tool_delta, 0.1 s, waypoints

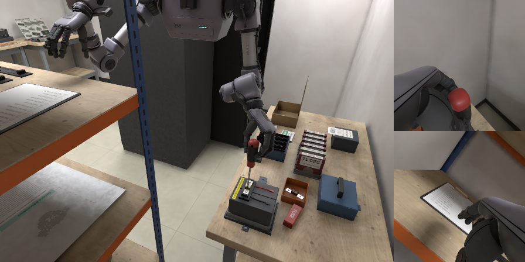R -408 212 833, -11 97 -23, -33 -26 -91, 96, tips 15 -12 123, 26 105 124, 5 106 125, -16 106 122, -40 102 103. L 180 467 639, -31 89 -34, -75 -1 67, 25, tips 14 -27 124, 22 -66 125, 5 -66 125, -12 -43 56, -28 -41 51. Base. Camera 755, 0 52 85, 100 0 0

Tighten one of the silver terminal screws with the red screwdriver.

R500500500501500500500 L501502499529500446485t504464485i498521493m500517492r500500500l500500500 B500499500
